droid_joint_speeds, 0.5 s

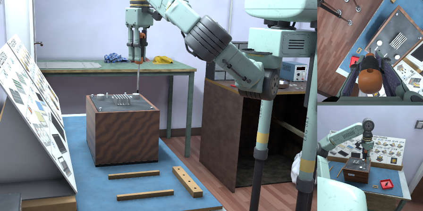R joints -41 112 57 101 59 116 157, 611 -104 307, 0 0 -100, 77 64 0, 29. Torso joints 611. Base. Camera 868 1120 441, -25 -94 -24, -97 25 4

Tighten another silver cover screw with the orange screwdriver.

[-0.02, 0.07, 0.01, -0.03, -0.04, -0.03, -0.23, 1.00, 0.000, 0.000, 0.000, 0.000]
